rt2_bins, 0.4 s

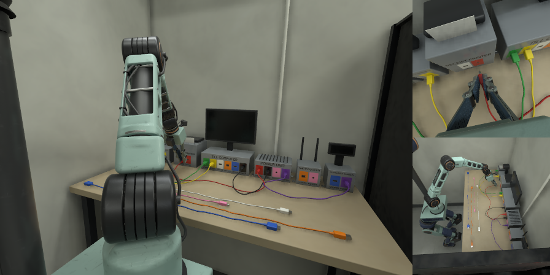R 648 266 62, 50 0 -87, 0 -100 0, 11. Base. Camera -218 -215 363, 91 37 -19, 38 -92 2

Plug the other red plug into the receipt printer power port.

0 135 127 126 128 128 127 255 128 128 128
